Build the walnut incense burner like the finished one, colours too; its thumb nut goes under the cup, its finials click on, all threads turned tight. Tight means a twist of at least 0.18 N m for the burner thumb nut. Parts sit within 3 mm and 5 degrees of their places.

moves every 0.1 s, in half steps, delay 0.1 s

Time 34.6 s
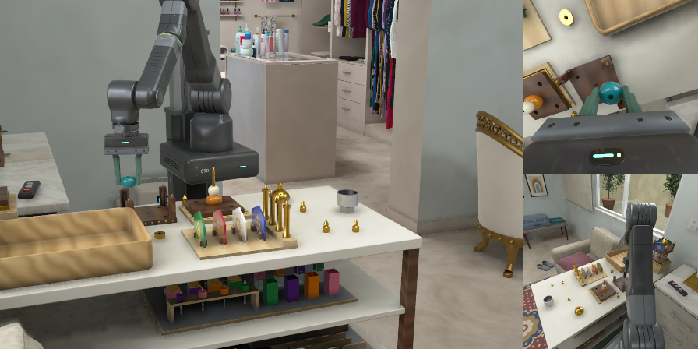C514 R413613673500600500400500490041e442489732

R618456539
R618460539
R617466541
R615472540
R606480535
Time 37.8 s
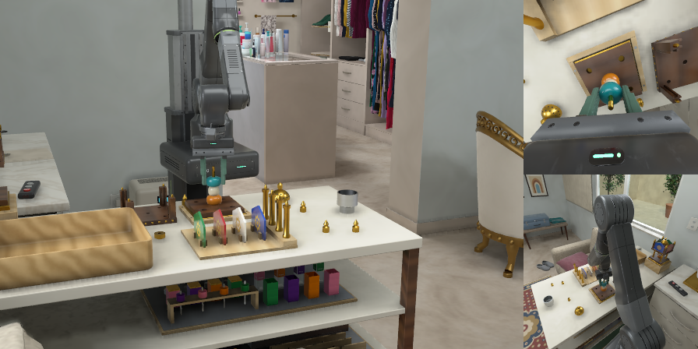C514 R465619690500600499400500490041e470482741

hold
R499500502500500500511
hold
hold
hold
hold
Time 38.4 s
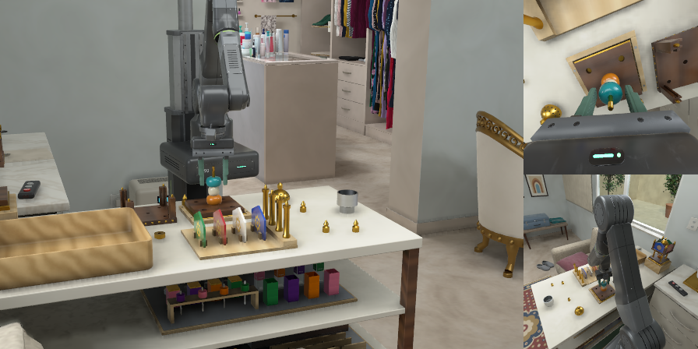C514 R465619690500600499400500490052e470483740

R501498503
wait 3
R499478502
R502456501500500500482
R506432497
R518420489
R540426470
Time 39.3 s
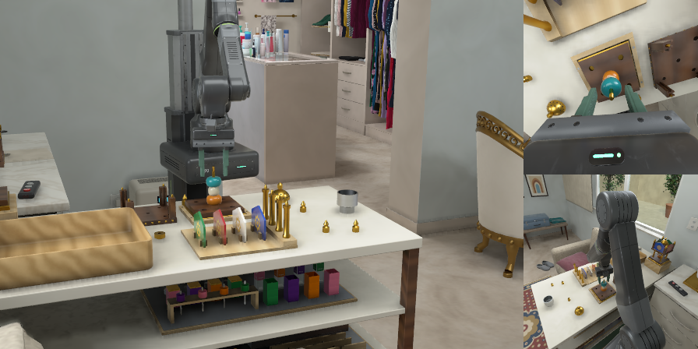C514 R465611690500600499400500490041e469479747

R563446451
R584476433
R596500424
R595518423
R585528431500500500500
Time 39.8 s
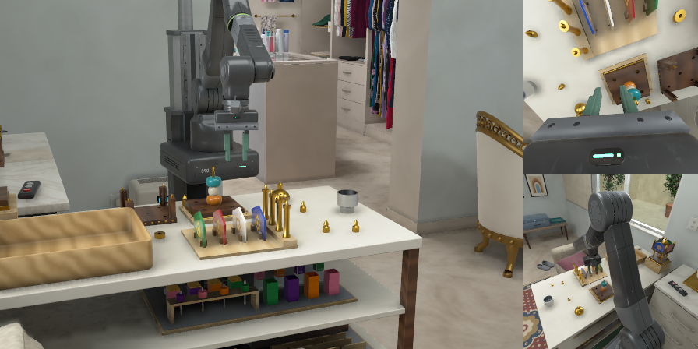C514 R483599675500600500400500490034e476481745

R566530448
R545526466
R524518482
R511510493
R503504499
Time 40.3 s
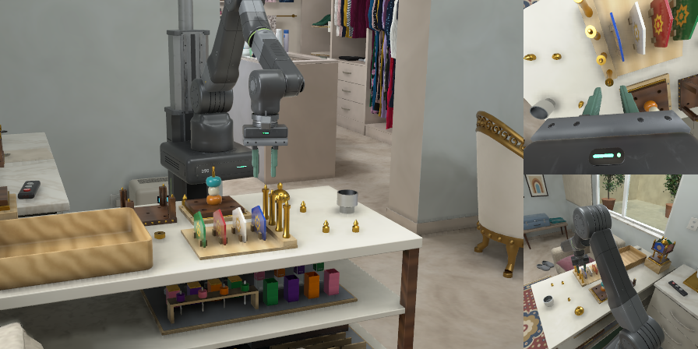C514 R500607662499600500400499490034e486491734

hold
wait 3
R497498501
hold
hold
hold
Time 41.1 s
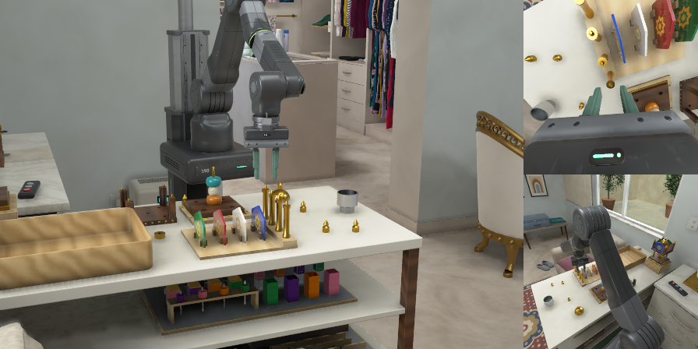C514 R500607661500600500400500490034e486492734

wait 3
R501512503
R501528503501500498500
R499540502
R499544502
R499534502
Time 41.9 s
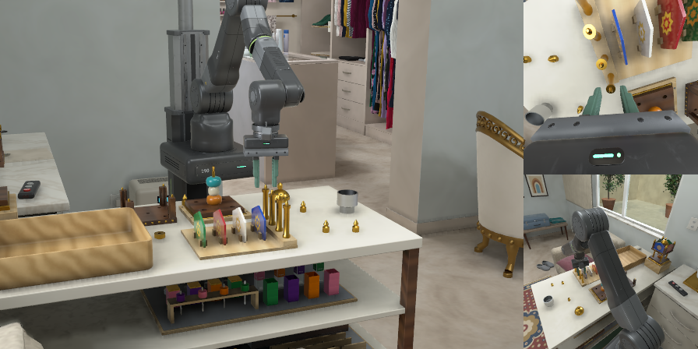C514 R500614661500600501400500490034e487494731

R499522502
R499508502
hold
R501498503500500500466
hold
hold
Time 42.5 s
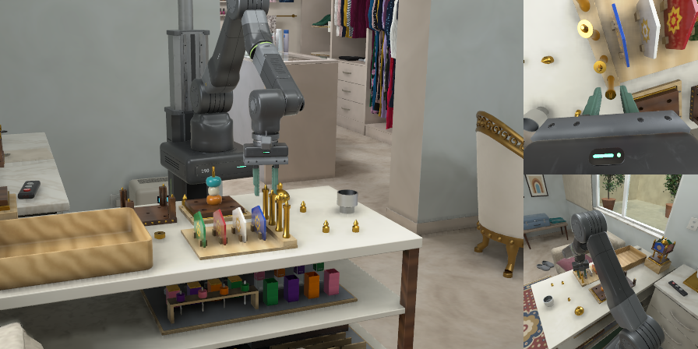C514 R500618661500600501400500490034e488497729

hold
hold
hold
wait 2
R499478502
R496452502
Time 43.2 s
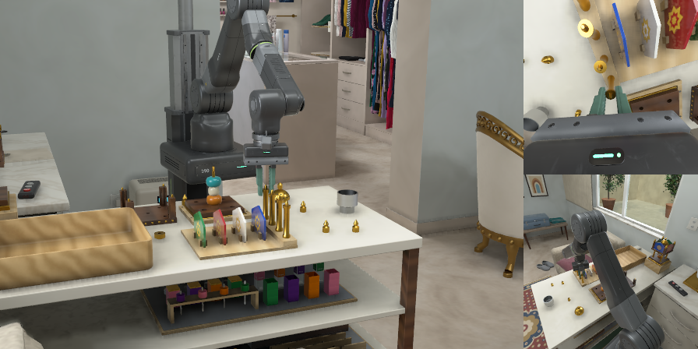C514 R500618662500600501400500490018e488497729

R484424512
R467406525
R447396541
R428398553
R414408562
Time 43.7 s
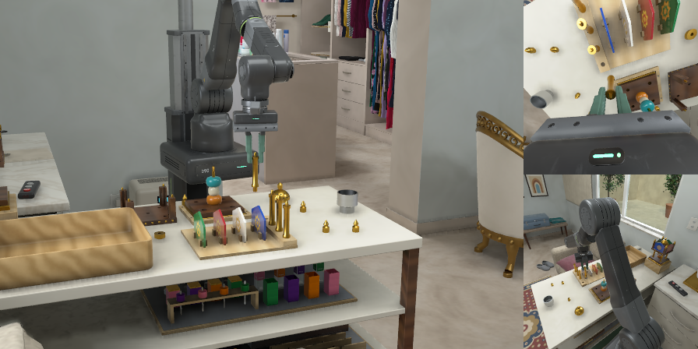C514 R491595668501600500400501490018e480485741

R406422568
R397444575
R393472579
R397518575
R410562566
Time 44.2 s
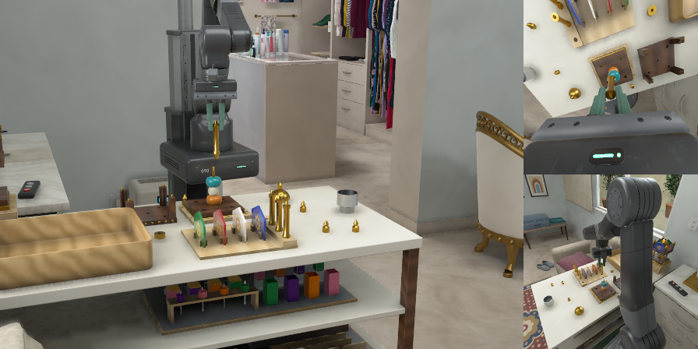C514 R464581687501600500400501490018e465471763

R436598548
R462612531
R482598515499500502500
R492574507
R498546503
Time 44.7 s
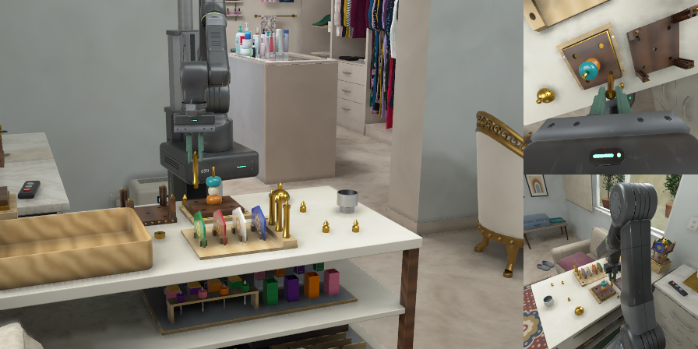C514 R452606696500600500400500490018e462474754

R501522503
R501506503
hold
hold
R501506503
R502514504
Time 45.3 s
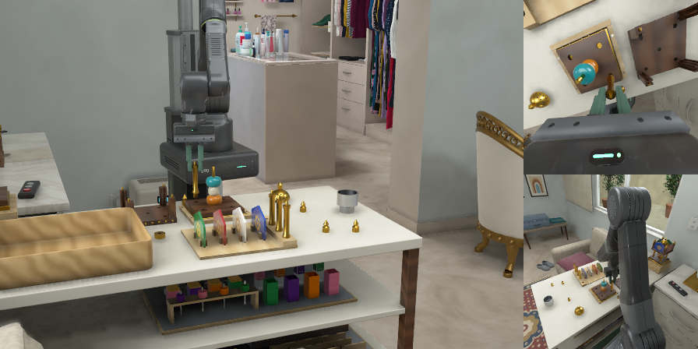C514 R451611696500600500400500490018e462477749

R502518504
R501516503
R500514500
R499514502
R499512502
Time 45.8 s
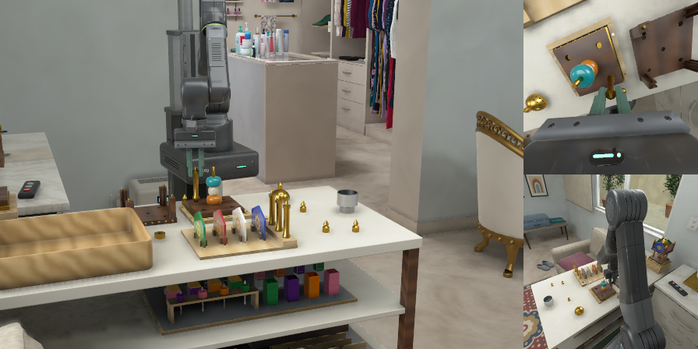C514 R452615696500600500400500490018e463479746

R501510503
hold
hold
R501502503500500500512
hold
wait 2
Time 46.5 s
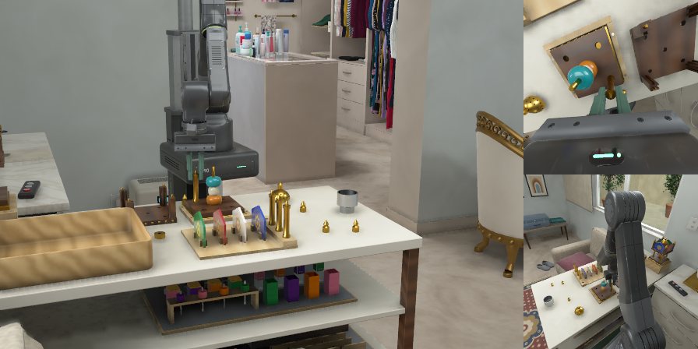C514 R452617696500600500400500490018e463480744

hold
hold
hold
hold
hold
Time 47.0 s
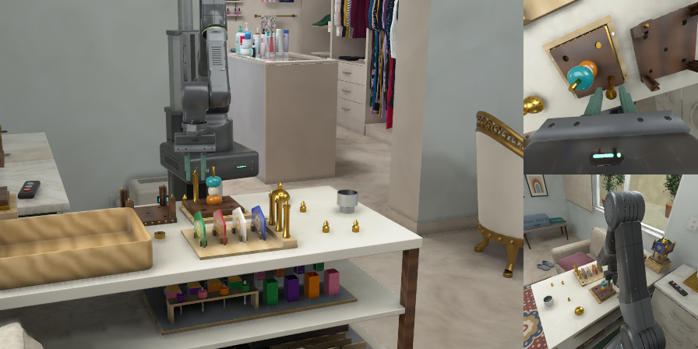C514 R452618697500600500400500490030e463480744

hold
R499478502
R503454499500500500504
R516428488
R534416473
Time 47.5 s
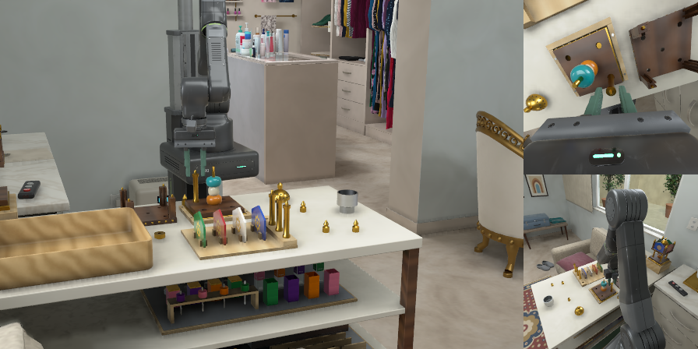C514 R452613696500600500400500490030e463478747

R562434448
R586462422
R599488411
R602502411
R599510411
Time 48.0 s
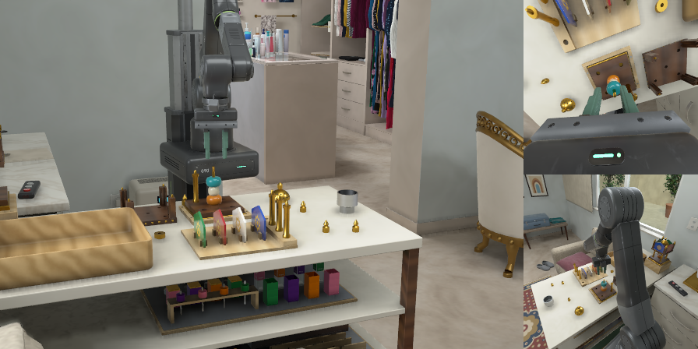C514 R470599680500600500400500490034e470478748

R599514411
R594520415
R587524423
R569522440
R547520458
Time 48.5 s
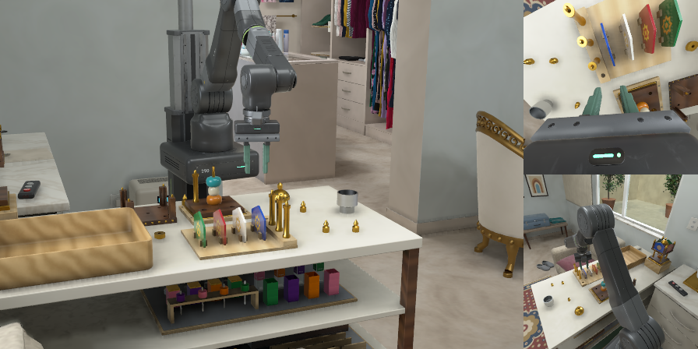C514 R496604656499600501400499490034e484492732

R527514476
R513510489
R504504498
hold
hold
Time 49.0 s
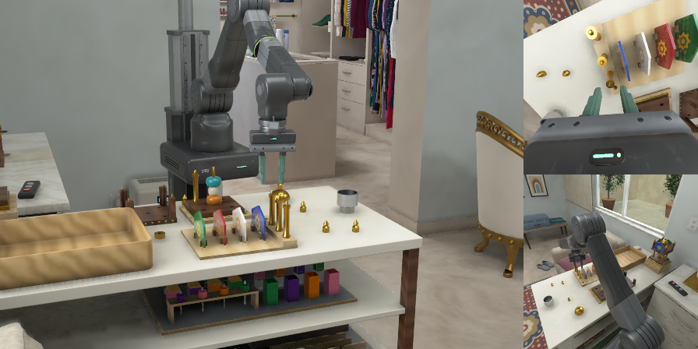C514 R504607650500600500400500490034e488499727

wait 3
R500512500
R500526500
R499540502
R499544502
R499534502
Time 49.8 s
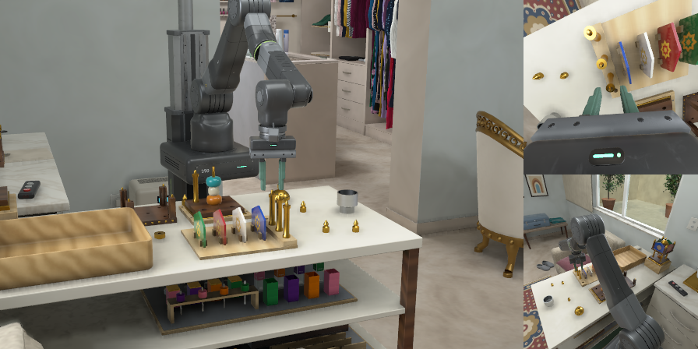C514 R504613649500600500400500490034e489501725

R501520503
R501508503
R499502502
hold
R499498502498500499466
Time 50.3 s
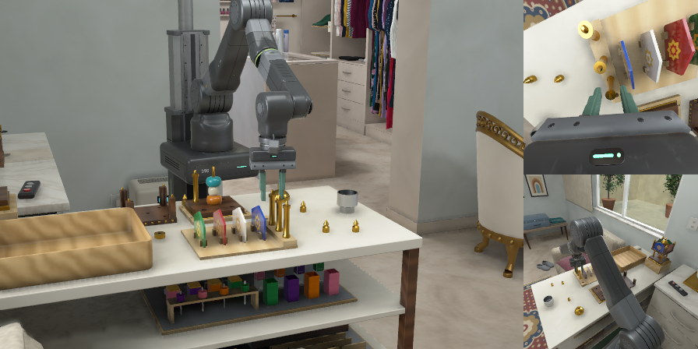C514 R504618649500600500400500490034e490504723

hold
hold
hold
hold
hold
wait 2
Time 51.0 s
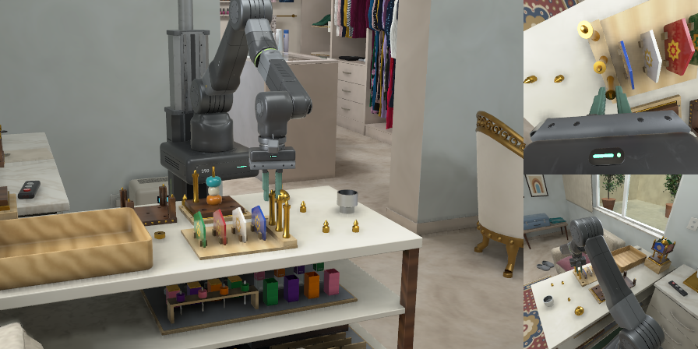C514 R504618649500600500400500490018e490504723

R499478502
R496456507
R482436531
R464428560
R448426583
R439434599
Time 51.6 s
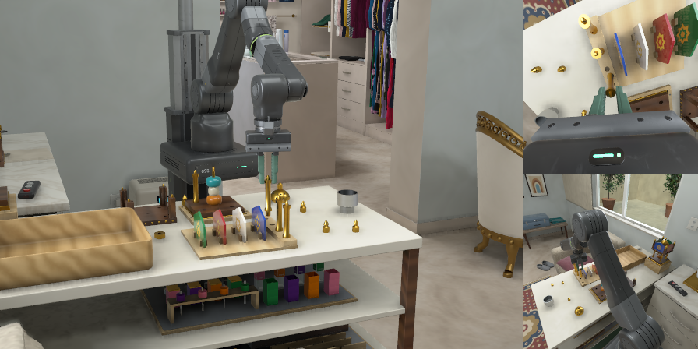C514 R500606656500600499400500490019e486494731

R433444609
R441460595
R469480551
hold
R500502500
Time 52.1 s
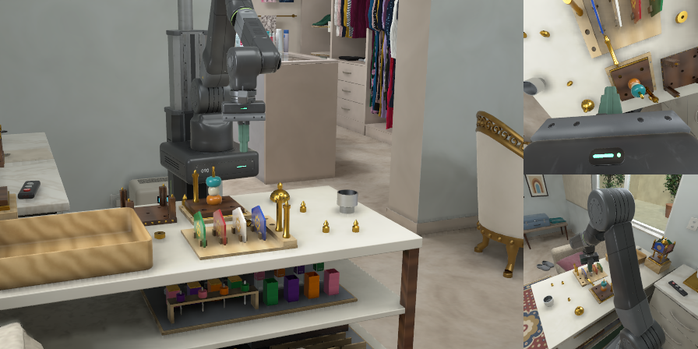C514 R485593679501600499400501490000e475477751

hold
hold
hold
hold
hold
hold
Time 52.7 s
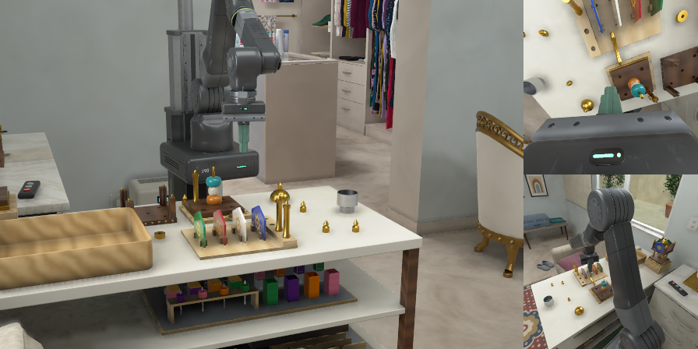C514 R486594678500600500400500490000e475477751

R498516496498496499531
R493540489496492500500
R488570477494488499500
R484594468491484500500
R482606462489482499500
R483604465490482497500
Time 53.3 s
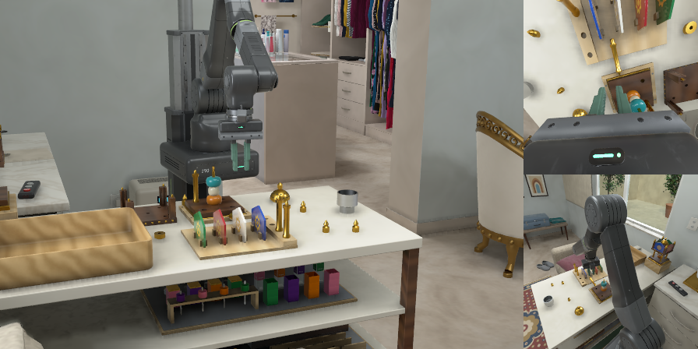C514 R483608673501600495402500482029e477484741

R485584473492486498500
R490560481496490500500
R494534490
R497518494
R498506499498500499500
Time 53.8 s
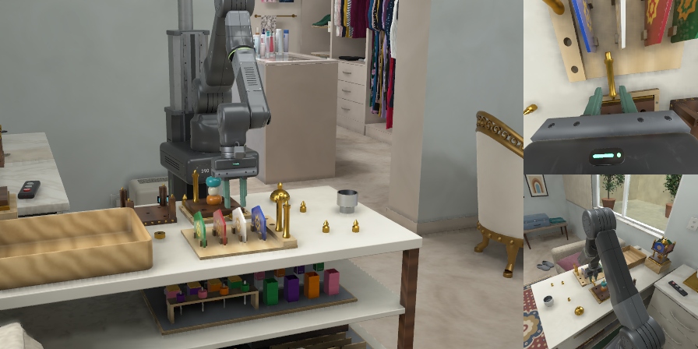C514 R480629666503600491404500470031e479495727

hold
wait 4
R502498501
hold
hold
hold
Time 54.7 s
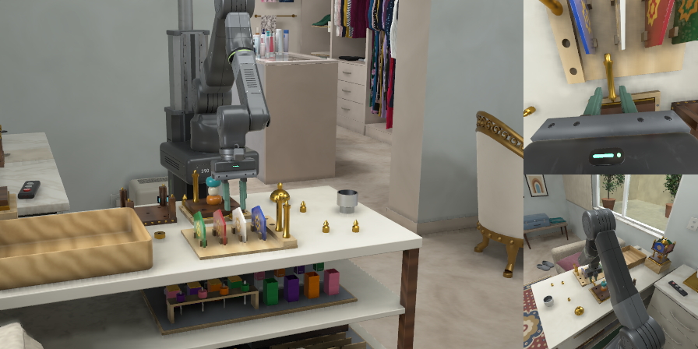C514 R480630666504599490404500470031e479496726

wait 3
R500510504499496502500
R499522506499494502500
R499532506
R498534503500498500500
R499526502500498500500
R499516502
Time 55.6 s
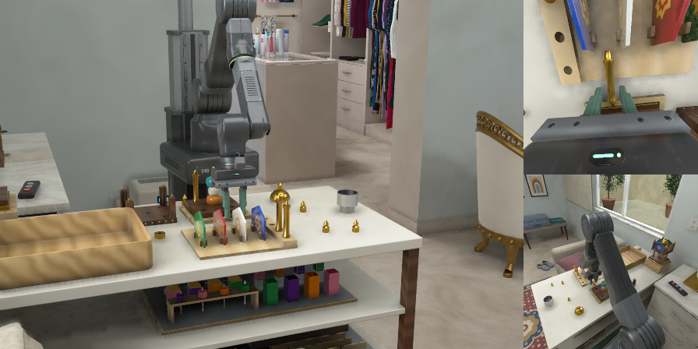C514 R480636666503599490405500467031e480500723

hold
R501500503
R501498503500500500469
hold
hold
